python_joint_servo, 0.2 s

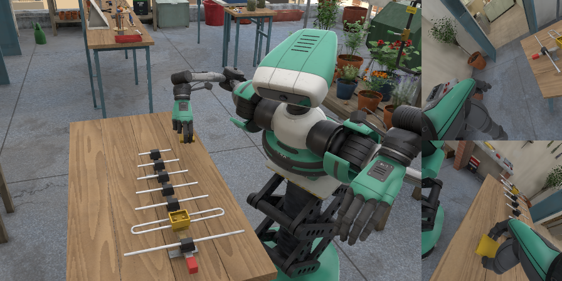R joints 116 126 -77 139 125 -77 -42, 315 -334 81, 1 -1 -100, 56 83 0, 41, tips 15 18 124, 24 73 125, 7 73 125, -10 40 60, -21 40 54. L joints 151 87 -84 111 94 -100 24, 450 390 264, 0 0 -100, -100 0 0, 96, tips 15 12 123, 21 -106 124, 4 -106 125, -13 -107 122, -28 -104 102. Torso joints 101. Base. Camera 1040 599 758, -58 -64 -51, -75 66 3
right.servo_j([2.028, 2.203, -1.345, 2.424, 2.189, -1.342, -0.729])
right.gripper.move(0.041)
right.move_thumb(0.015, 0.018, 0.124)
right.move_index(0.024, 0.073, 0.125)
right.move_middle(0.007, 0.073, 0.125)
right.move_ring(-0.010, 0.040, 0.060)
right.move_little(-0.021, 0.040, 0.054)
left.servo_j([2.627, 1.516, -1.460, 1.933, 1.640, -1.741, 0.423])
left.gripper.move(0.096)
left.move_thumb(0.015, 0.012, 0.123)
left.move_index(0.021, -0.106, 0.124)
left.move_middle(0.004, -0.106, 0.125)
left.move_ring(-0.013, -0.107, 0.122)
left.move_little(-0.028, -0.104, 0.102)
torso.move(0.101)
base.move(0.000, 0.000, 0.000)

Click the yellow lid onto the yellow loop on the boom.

right.servo_j([1.978, 1.956, -1.271, 2.415, 2.137, -1.261, -0.521])
right.gripper.move(0.026)
right.move_thumb(0.017, 0.039, 0.119)
right.move_index(0.023, 0.063, 0.123)
right.move_middle(0.006, 0.062, 0.122)
right.move_ring(-0.010, 0.040, 0.058)
right.move_little(-0.021, 0.040, 0.053)
left.servo_j([2.627, 1.516, -1.461, 1.933, 1.640, -1.740, 0.423])
